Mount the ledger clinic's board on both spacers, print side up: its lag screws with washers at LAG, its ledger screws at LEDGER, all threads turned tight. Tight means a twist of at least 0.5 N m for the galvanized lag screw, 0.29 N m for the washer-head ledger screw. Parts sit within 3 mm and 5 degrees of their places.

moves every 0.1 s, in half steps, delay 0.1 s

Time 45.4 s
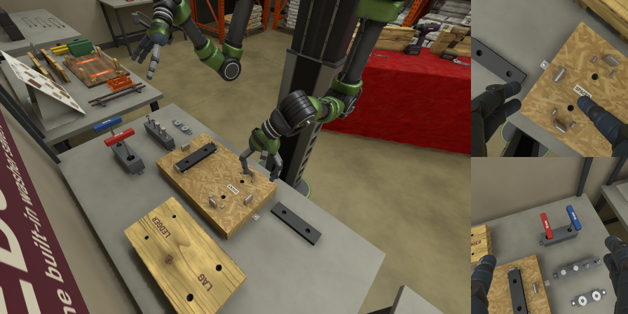C547 R420579425446577466446500584126t500425646i512574647m488574647e488604485 L520632355495597477402500520067t500543645i512458647m488458646e595608424

L618466415499464499500
L610470423499460499500
L590478443499454499500
L567486463499450499500
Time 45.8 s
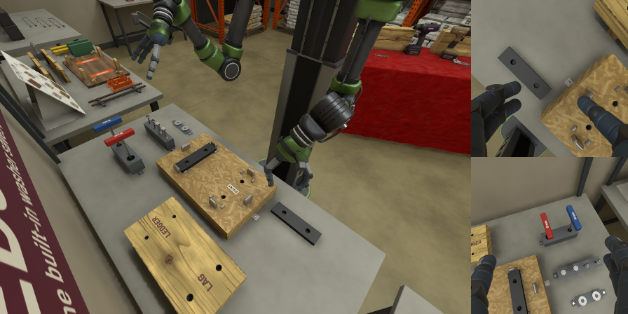C547 R420579425446577466446500584126t500425646i512574647m488574647e488604485 L538627341499597476400500502067t500543645i512458647m488458646e593608423

L544494482499448499500
L531500495499446499500
L524502502500446500500
L521502502500446500500
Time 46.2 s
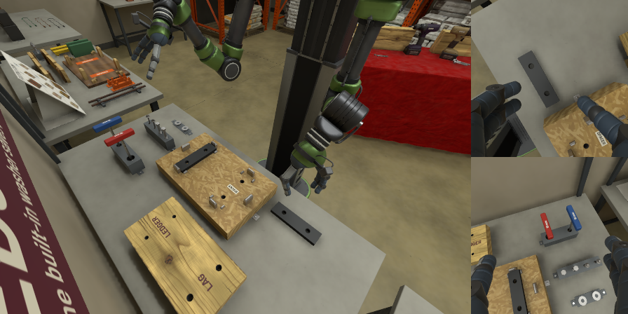C547 R420579425446577466446500584126t500425646i512574647m488574647e488604484 L547626337506597477403500475067t500543645i512458647m488458646e594608424

L520502503500446500500
L520502503499448499500
L520502503497448500500
L518502504497452500500
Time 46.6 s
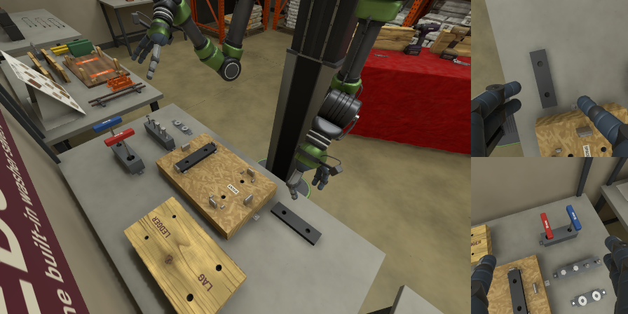C547 R420579425446577466447500584126t500425646i512574647m488574647e488604484 L550626337512597480414500449067t500543645i512458647m488458646e595608426

L517502503499460501500
L513500502500470500500
L507500501500480500500
hold
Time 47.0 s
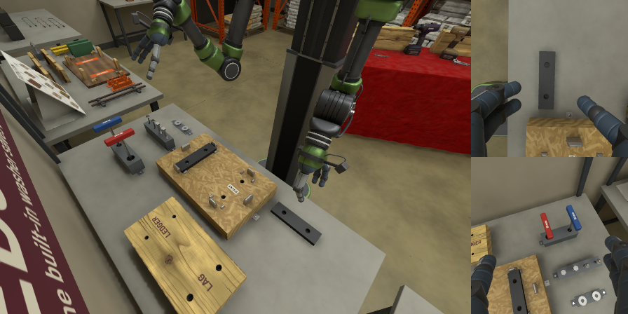C547 R420579425446577466447500584126t500425646i512574647m488574647e488604484 L552626337516597483428500431067t500543645i512458647m488458646e596608427

hold
hold
hold
hold
R501506501e500506500 L501506501e500506500
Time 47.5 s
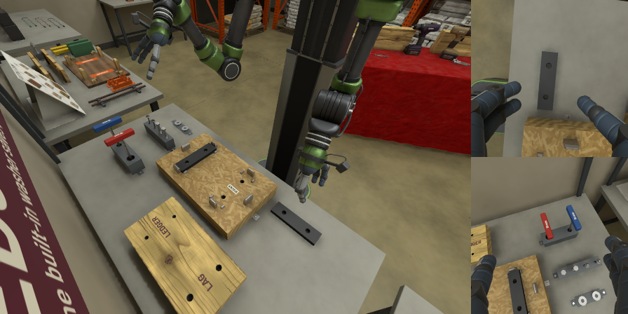C547 R420579425446577466447500584126t500425646i512574647m488574647e488604484 L553627337517597483431500427067t500543645i512458647m488458646e596608427

R501518501e500518500 L501518501e500520500
R501534501e499536499 L501534501e500536500
R501550501e501550501 L501550501e500550500
R501564501e507558504 L501566501e503556503
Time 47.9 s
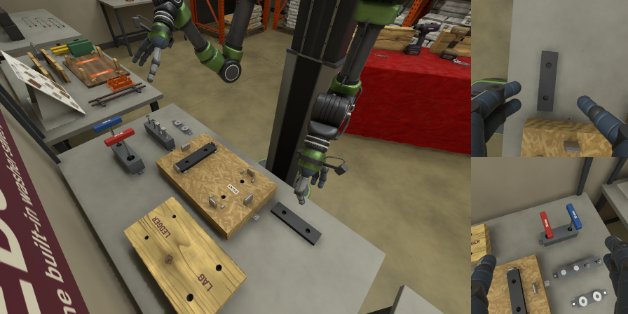C547 R420582425446577466446500584126t500425646i512574647m488574647e488606485 L553630337517597483431500427067t500543645i512458647m488458646e596610427

R503568500e510560504 L503568500e501558504
R503564500e507560504 L504566501e503558503
R504560501e503558500 L504560501e501558501
R503558503e500558500 L501558501e500558500
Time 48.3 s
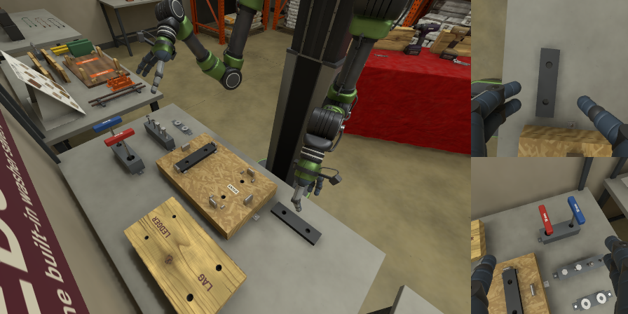C547 R420592425446577466447500584126t500425646i512574647m488574647e489615485 L553640337518597483431500427067t500543645i512458647m488458646e596619427

R501554501e497558500 L501554501e499558499
R501554501e496558499 L501554501e499558499
R501556501e499558499 L501556501e499558499
R501556501e499558499 L501556501e499558499
